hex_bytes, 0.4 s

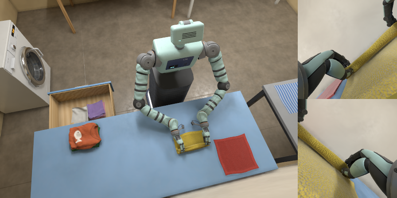R 247 1324 219, 24 68 -70, 15 -73 -66, 4, tips 14 34 103, 18 51 105, 4 51 105. L 424 1324 268, 7 67 -74, -15 74 66, 4, tips 15 -35 102, 18 -51 105, 3 -52 104. Base. Camera 2147, 0 90 43, 100 0 0

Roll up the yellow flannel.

7FB7BD7E4B297FD846CEA7E86E184B8058D383580687B81F8018507E74CB7FB7ACC647E491384880273C82F7FC7A581D800800800
